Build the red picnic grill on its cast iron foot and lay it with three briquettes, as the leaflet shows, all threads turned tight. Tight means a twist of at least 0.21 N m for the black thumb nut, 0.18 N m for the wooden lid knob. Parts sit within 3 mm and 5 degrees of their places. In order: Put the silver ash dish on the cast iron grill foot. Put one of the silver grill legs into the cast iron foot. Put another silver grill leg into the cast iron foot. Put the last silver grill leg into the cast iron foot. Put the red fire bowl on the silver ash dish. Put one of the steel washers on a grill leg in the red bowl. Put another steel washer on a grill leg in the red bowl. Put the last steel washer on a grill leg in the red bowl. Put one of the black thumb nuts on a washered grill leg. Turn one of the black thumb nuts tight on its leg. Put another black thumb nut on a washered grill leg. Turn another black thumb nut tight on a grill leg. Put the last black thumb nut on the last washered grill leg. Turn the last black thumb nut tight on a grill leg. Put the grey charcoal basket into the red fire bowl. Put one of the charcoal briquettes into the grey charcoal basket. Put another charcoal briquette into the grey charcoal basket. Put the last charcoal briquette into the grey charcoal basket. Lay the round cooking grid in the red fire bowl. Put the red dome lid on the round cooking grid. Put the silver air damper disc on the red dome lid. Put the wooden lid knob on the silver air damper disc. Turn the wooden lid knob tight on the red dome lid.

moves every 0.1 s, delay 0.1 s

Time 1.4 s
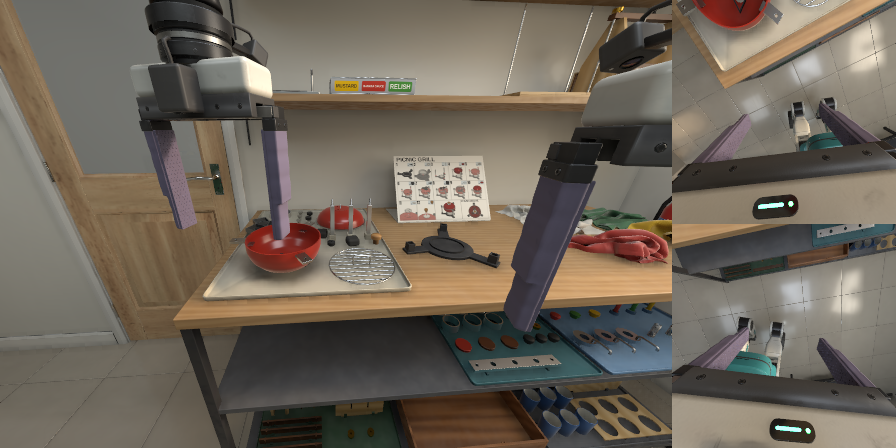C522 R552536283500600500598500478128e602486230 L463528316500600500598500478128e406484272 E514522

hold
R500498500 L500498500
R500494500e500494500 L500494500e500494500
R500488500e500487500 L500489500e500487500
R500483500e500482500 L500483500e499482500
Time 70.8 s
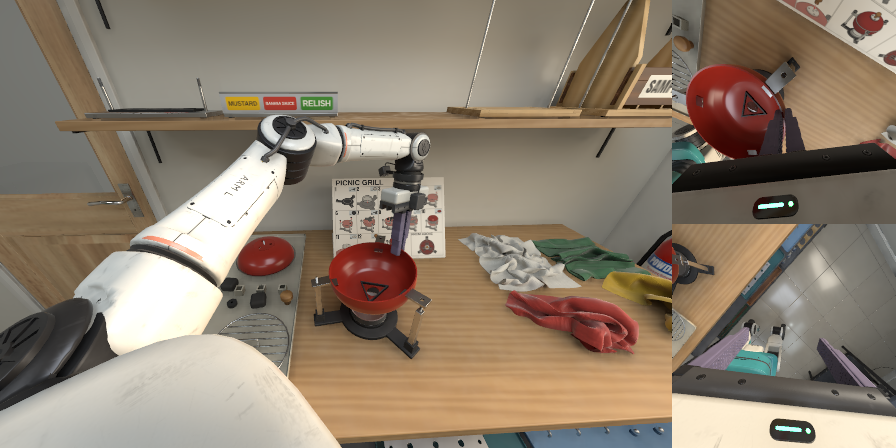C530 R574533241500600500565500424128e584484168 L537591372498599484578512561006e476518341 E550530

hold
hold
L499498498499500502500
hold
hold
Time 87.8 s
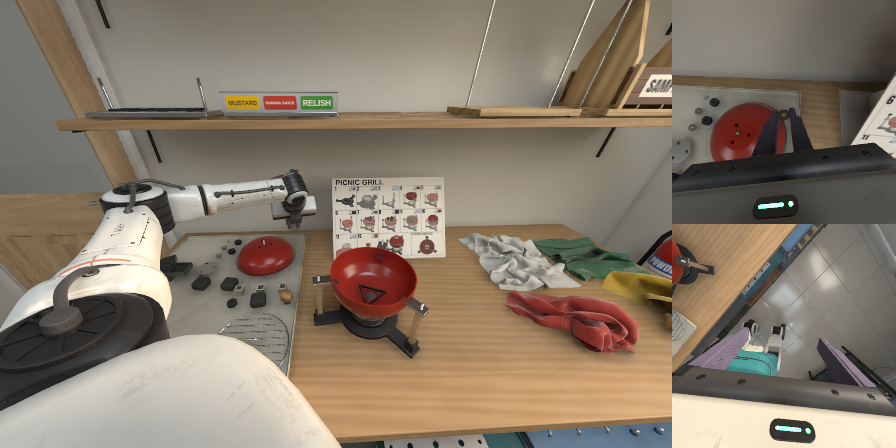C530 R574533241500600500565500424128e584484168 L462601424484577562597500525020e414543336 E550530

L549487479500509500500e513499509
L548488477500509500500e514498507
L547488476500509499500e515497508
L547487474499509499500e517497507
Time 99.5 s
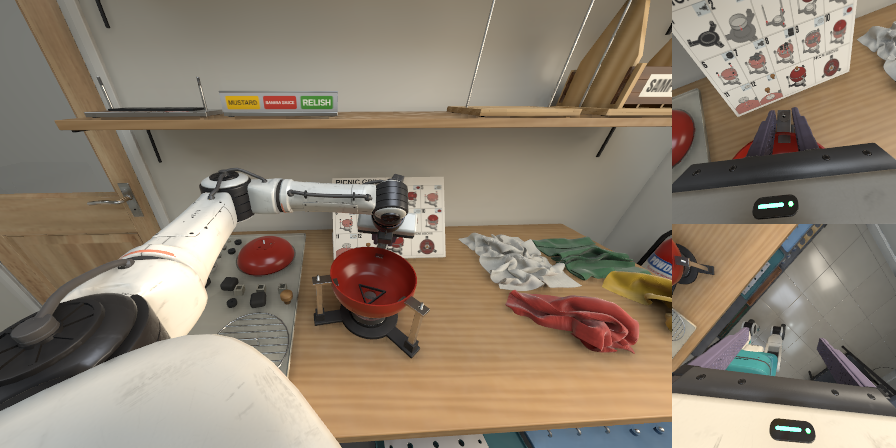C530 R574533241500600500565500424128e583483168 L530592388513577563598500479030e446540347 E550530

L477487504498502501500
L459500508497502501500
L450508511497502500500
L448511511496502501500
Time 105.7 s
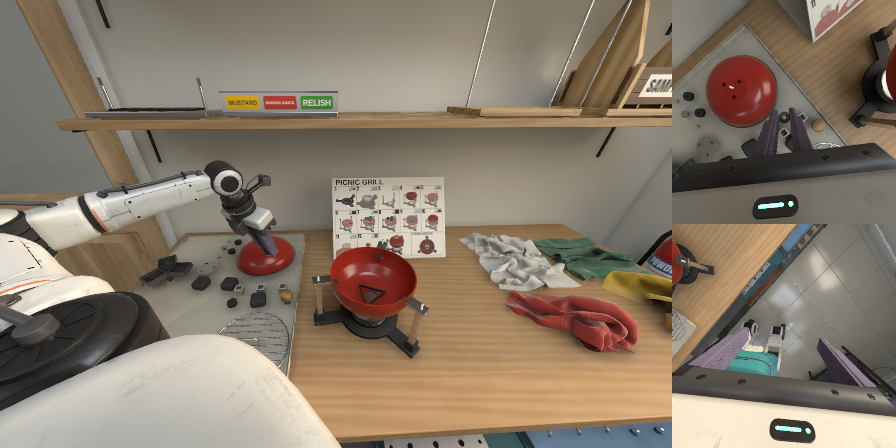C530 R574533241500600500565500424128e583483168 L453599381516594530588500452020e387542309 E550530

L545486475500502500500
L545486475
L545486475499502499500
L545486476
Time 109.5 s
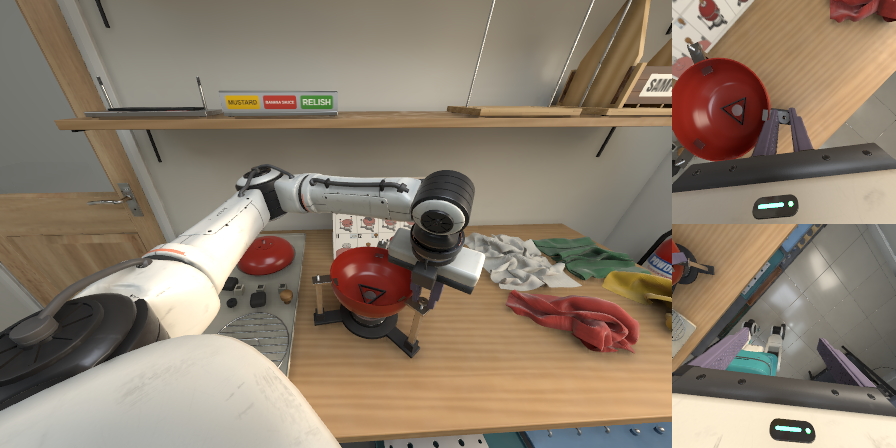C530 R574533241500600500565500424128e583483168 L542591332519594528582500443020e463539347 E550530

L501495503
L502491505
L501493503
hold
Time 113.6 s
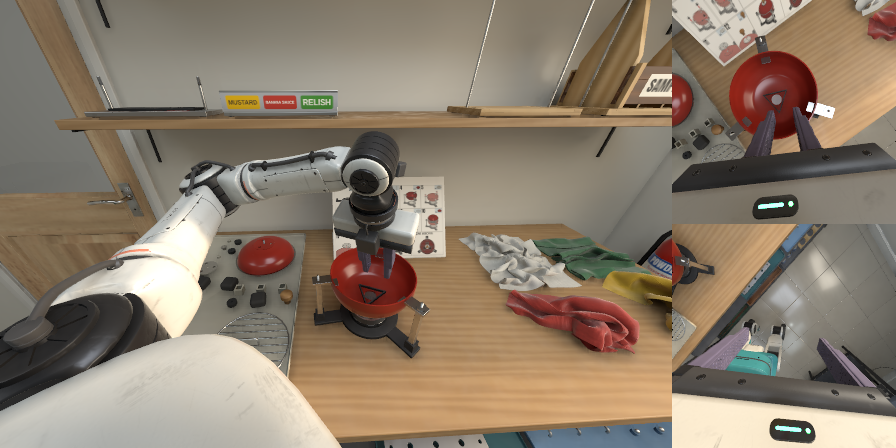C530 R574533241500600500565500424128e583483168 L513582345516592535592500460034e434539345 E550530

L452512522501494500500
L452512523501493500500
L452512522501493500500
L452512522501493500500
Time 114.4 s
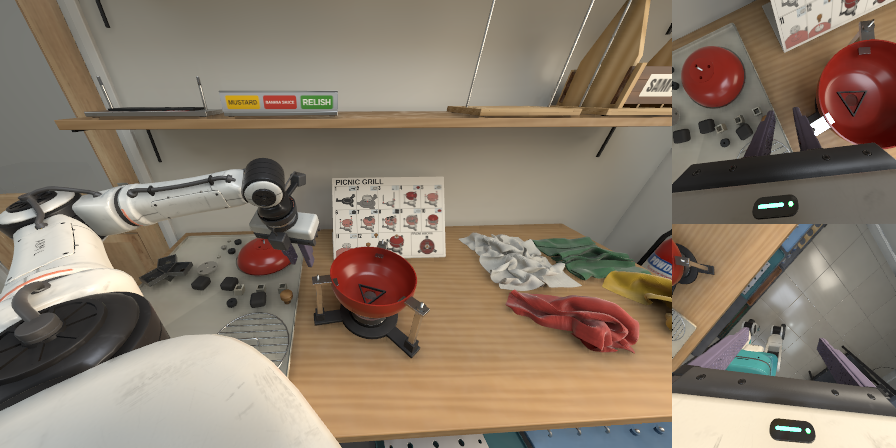C530 R574533241500600500565500424128e583483168 L470593365510591540598499479034e392541316 E550530

L455512527502493500500
L456512529501493500500
L456512530501494500500e490500481
L456512531502494500500e492501484
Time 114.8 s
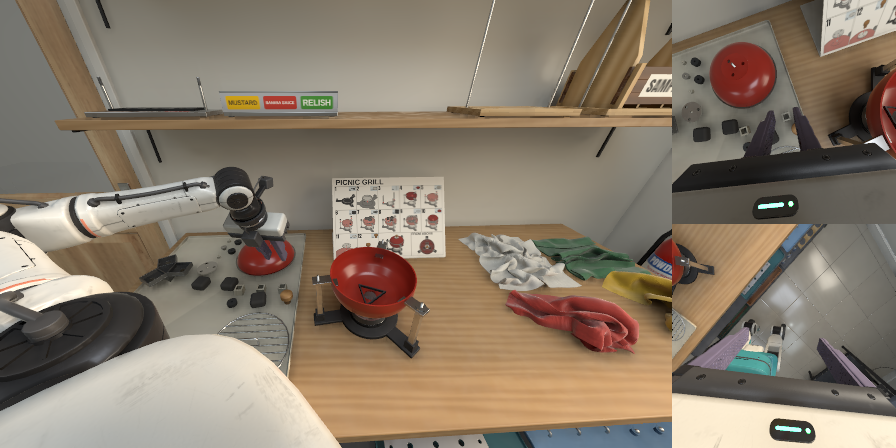C530 R574533241500600500565500424128e583483168 L449598377506590542599499489034e385540305 E550530

L458511532502493500500e495501490
L459511533502493501500e499501498
L460512534502494501500e501502502
L460512534502494500500e502501504
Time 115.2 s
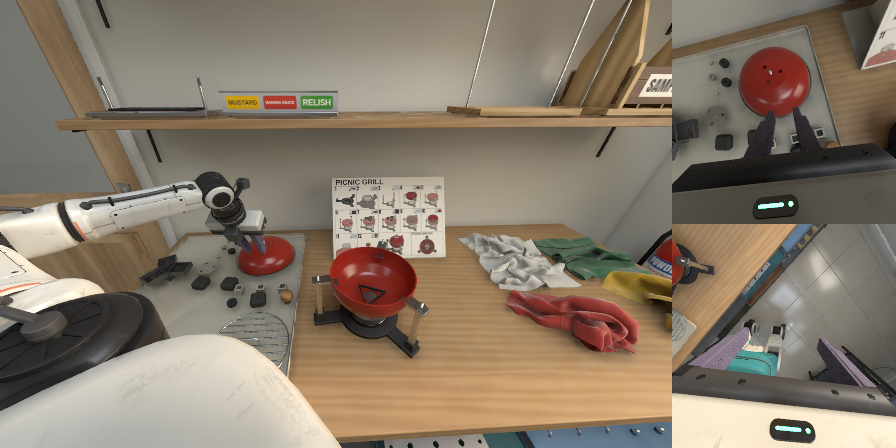C530 R574533241500600500565500424128e583483168 L430604392501589545600500498034e384540302 E550530

L460511534502493500500e503503507
L460511534502493500500
L461512535502494500500
L461512535502494500500
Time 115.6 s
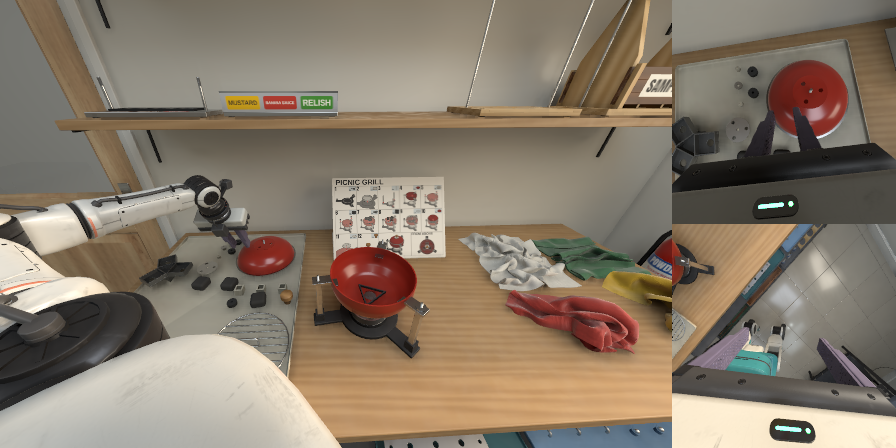C530 R574533241500600500565500424128e583483168 L412609407497588547600499508034e386541306 E550530

L461511534502493501500
L461511534502493501500
L463513533502494500500
L465516530501494500500
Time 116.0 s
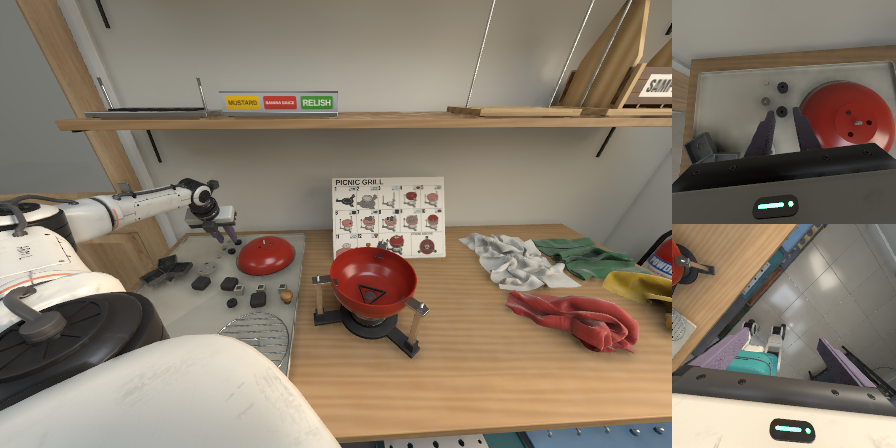C530 R574533241500600500565500424128e583483168 L394615421492587548598499518034e391542316 E550530

L474516523501495500500
L485514515502496501500
L493509507
hold
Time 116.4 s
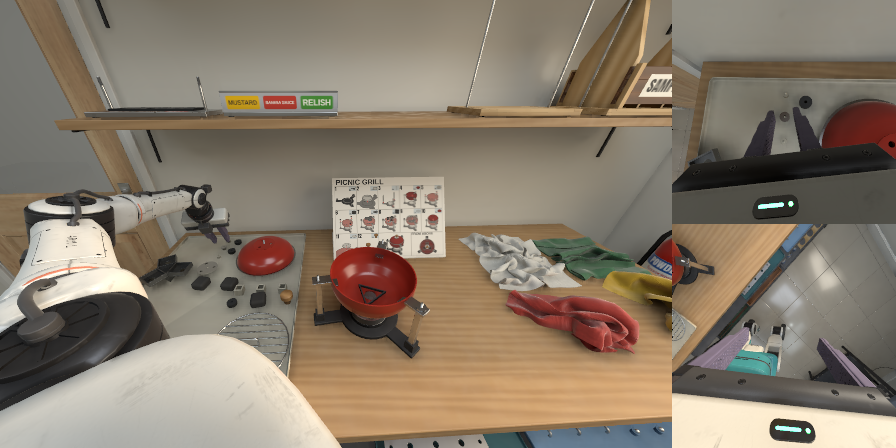C530 R574533241500600500565500424128e583483168 L385621428488587549597500524034e397543323 E550530

hold
hold
L501508500
L500516499
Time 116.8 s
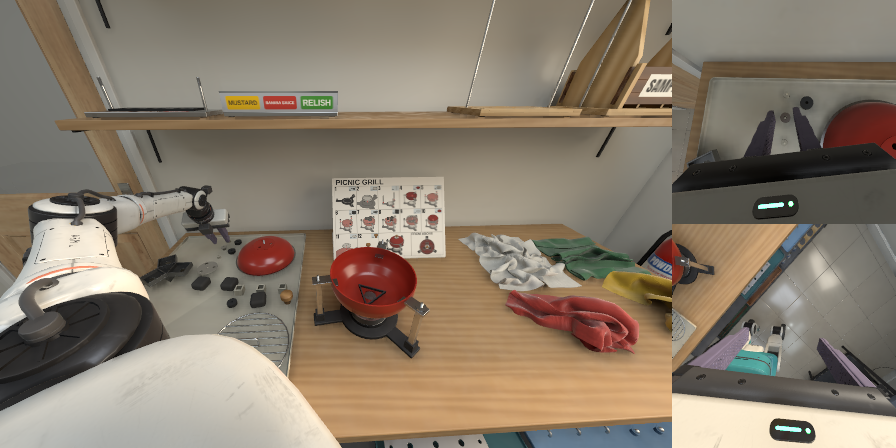C530 R574533241500600500565500424128e583483168 L385622428488586549597500524034e398543323 E550530

L500517499
L501515499500500500476
L501508499
L500502499
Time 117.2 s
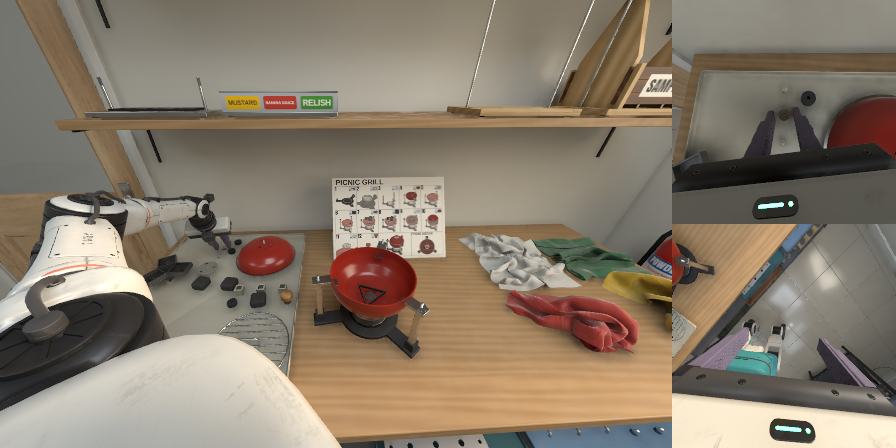C530 R574533241500600500565500424128e583483168 L385628428488586549597500524034e399543325 E550530

hold
hold
hold
L500498500
L500490500
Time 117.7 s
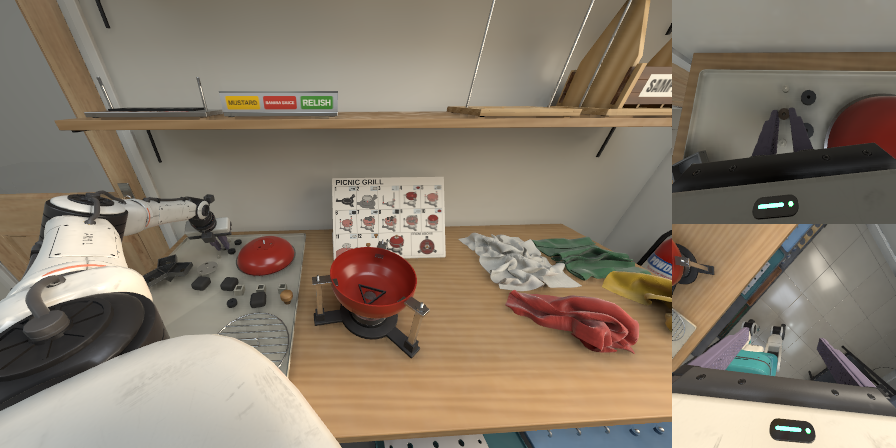C530 R574533241500600500565500424128e583483168 L385628428488587549597500524019e399543325 E550530

L503481499500502499500
L514477491499510499500e485502483
L526476482500517500500
L535479475501520500500
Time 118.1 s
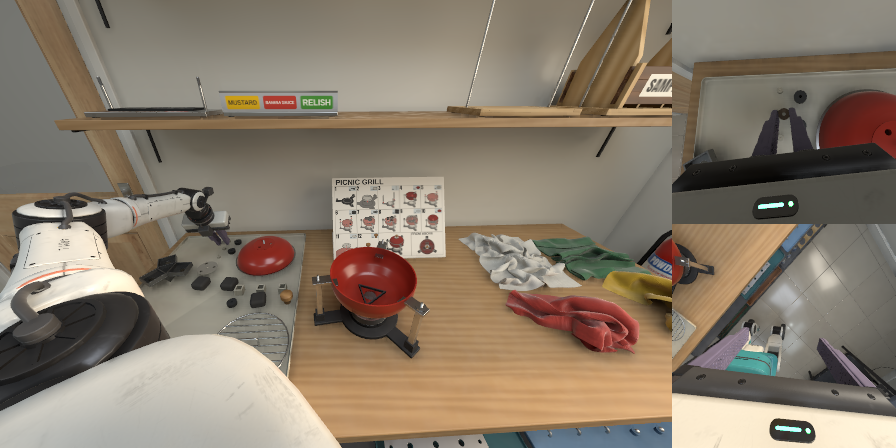C530 R574533241500600500565500424128e583483168 L391618424495587550599500510019e392543317 E550530

L541482470500521500500
L543484469499521500500
L543486469499521499500
L544486468499521499500e490503480
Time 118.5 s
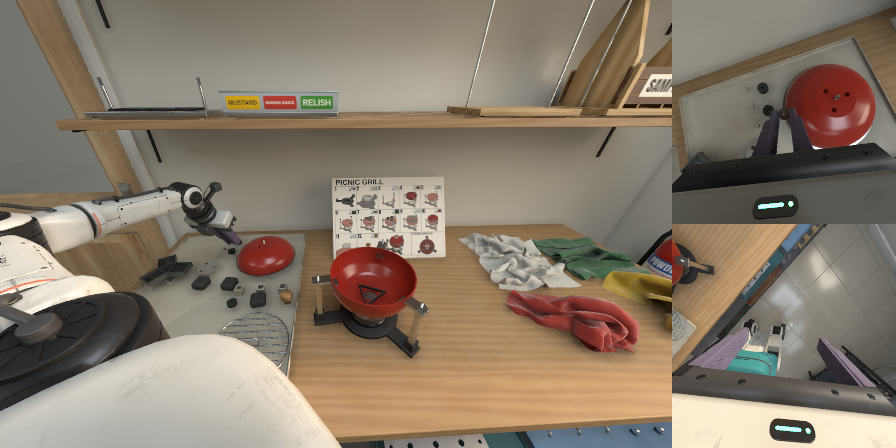C530 R574533241500600500565500424128e583483168 L410611411511586549598500479019e385542305 E550530

L543485468499521499500
L543485468499521499500
L544486467499521500500
L543486467500521500500
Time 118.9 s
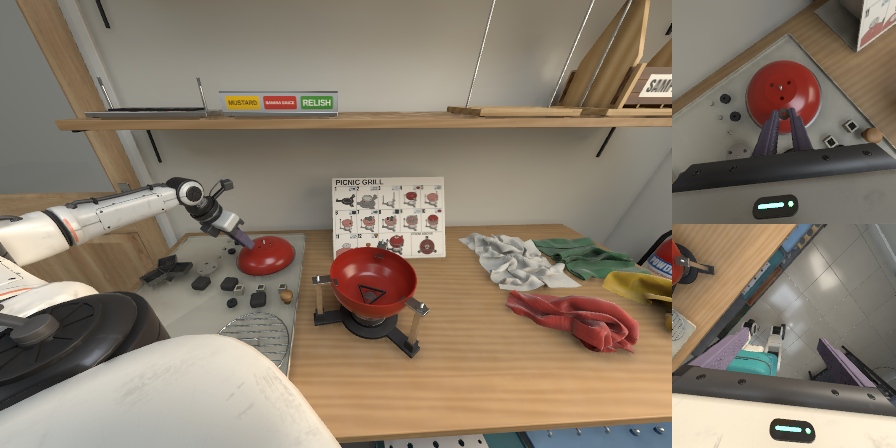C530 R574533241500600500565500424128e583483168 L429604396525587543586501449019e382542298 E550530

L542485467499521499500e498503495
L542485467499521499500e500506499
L543485468499521499500
L542485467499521500500
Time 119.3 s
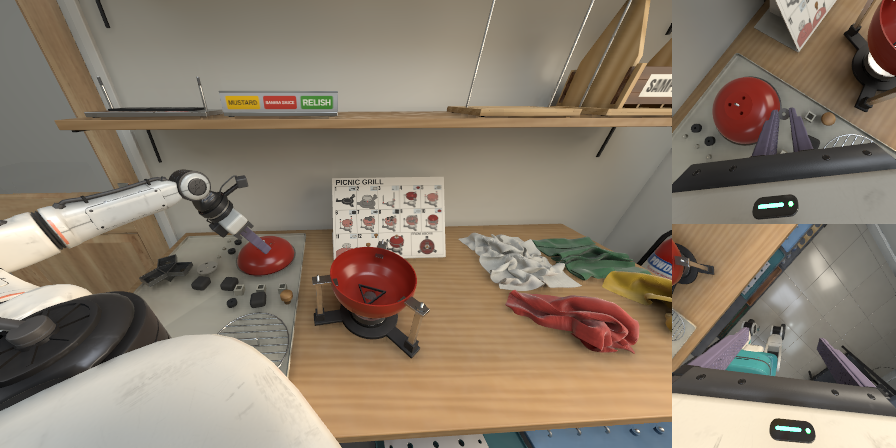C530 R574533241500600500565500424128e583483168 L448597382538587533566500424019e382544297 E550530

L542485466499521500500
L541485466499521499500
L541485467500521499500e506503513
L541485467500521499500e508504517
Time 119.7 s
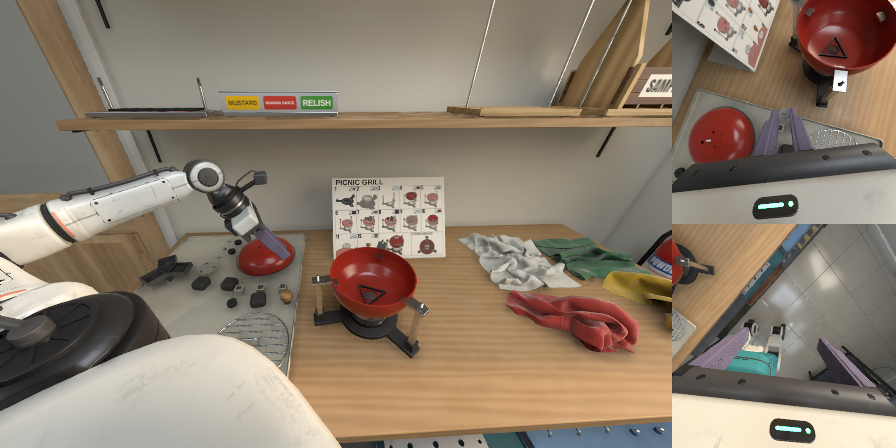C530 R574533241500600500565500424128e583483168 L466590367546587519538500407019e383544301 E550530

L540486467499521500500e510501521
L538489468499520500500e512499523
L535494471500519500500e513499522
L525504478500515499500
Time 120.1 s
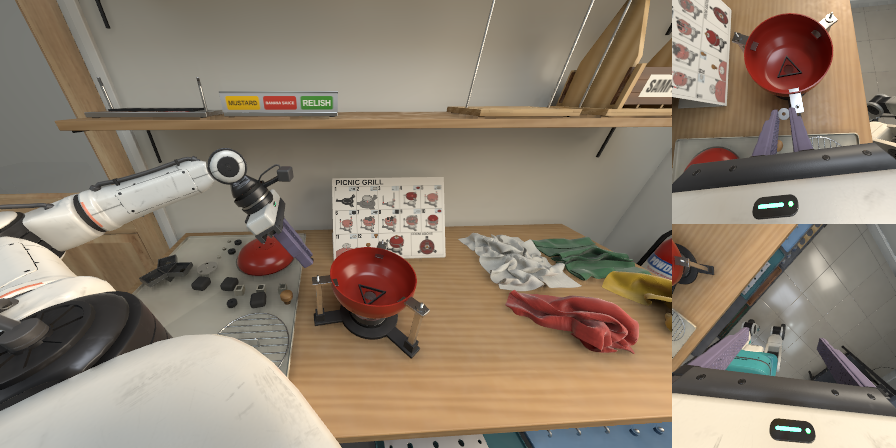C530 R574533241500600500565500424128e583483168 L483585353549587504508500400019e388543311 E550530

L515509487500510499500
L506508494499505500500
hold
L500500500
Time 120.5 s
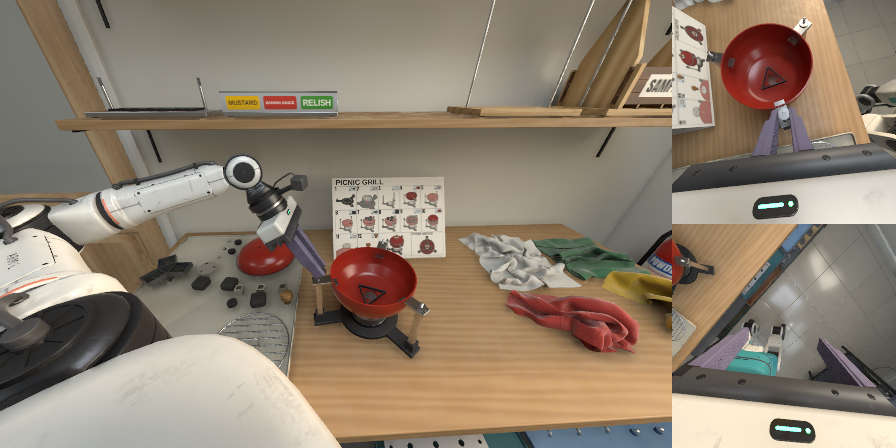C530 R574533241500600500565500424128e583483168 L487588350549587498498499400019e390543314 E550530

hold
hold
L499501501
L497503500
L497505500
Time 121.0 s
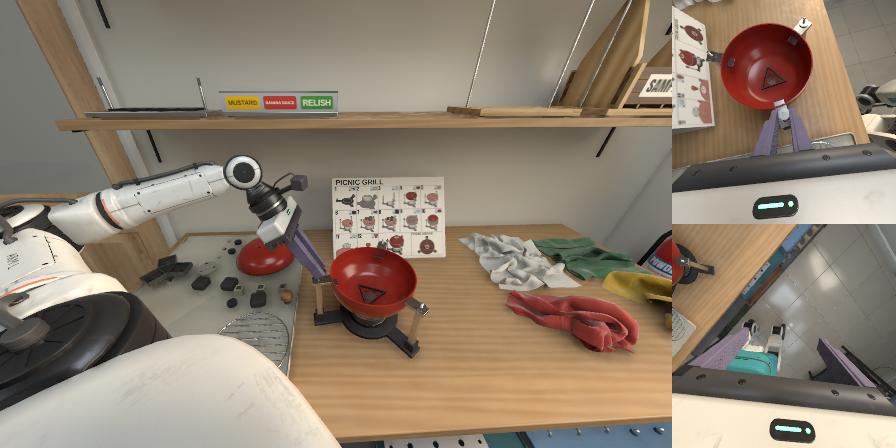C530 R574533241500600500565500424128e583483168 L487589350550587499498499400019e390543313 E550530

L498505500
L499506500
L500506500
L500506500
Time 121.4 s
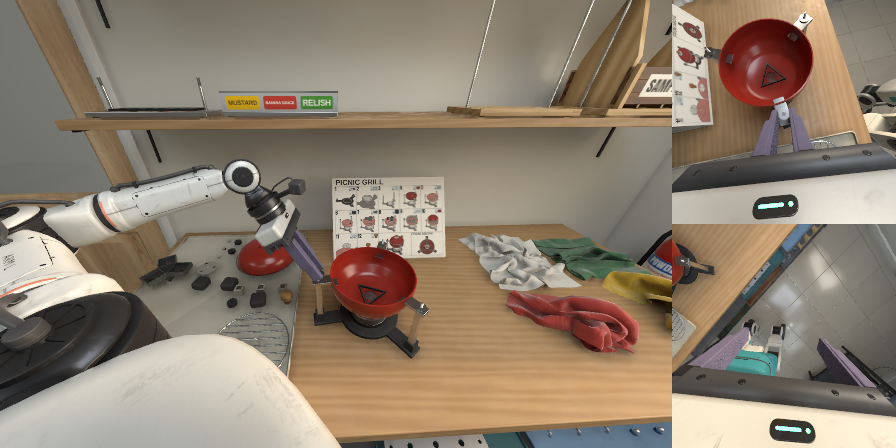C530 R574533241500600500565500424128e583483168 L486591350550587499498500400020e389543312 E550530

L500500500500500500500
hold
hold
hold
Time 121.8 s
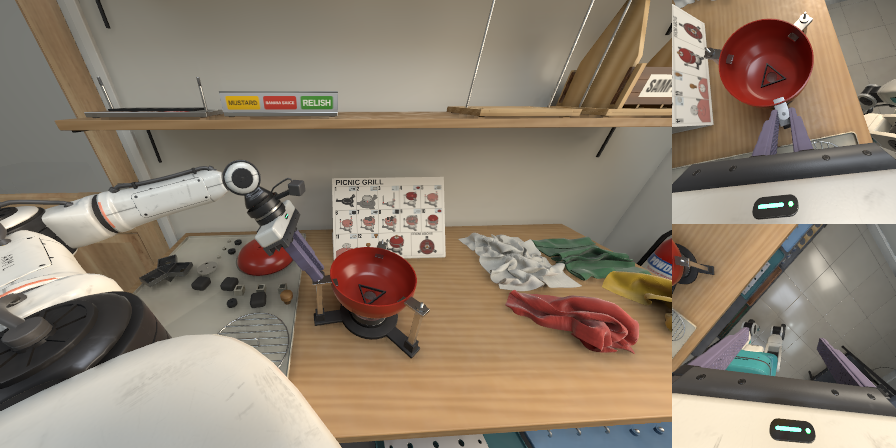C530 R574533241500600500565500424128e583483168 L486591350550587499498500400020e389543312 E550530

hold
hold
L500499500
L500495499
L501491499
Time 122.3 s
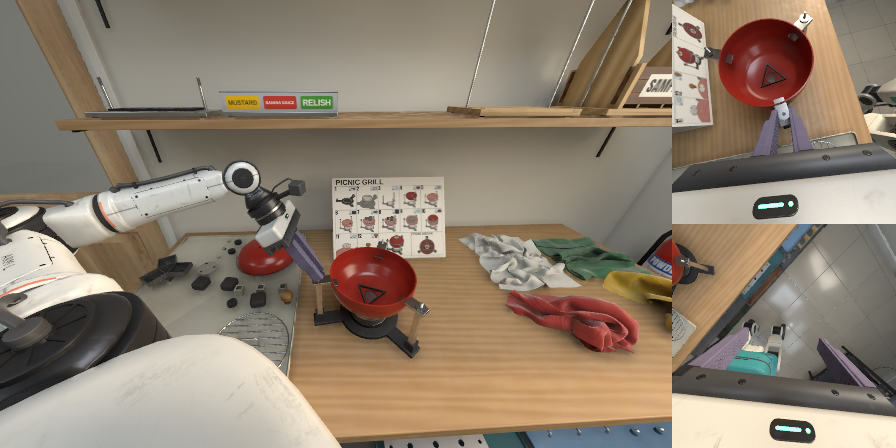C530 R574533241500600500565500424128e583483168 L486590350550587499498500400020e389543312 E550530

L501494499
hold
hold
hold
L499502500501500500500
